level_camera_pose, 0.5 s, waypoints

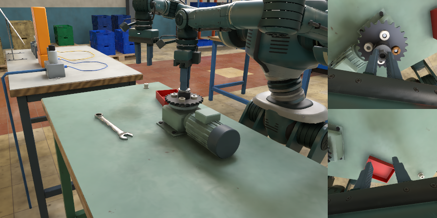R -75 213 1042, 0 100 0, -81 0 59, 44. L 71 256 867, -1 100 0, 36 0 93, 19. Base. Camera 405, 0 37 93, 100 -1 0
R481553511500600500419500559044 L518564467499600500536500593019 B500500500

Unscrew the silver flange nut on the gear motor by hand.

L518564467499600500486500599000
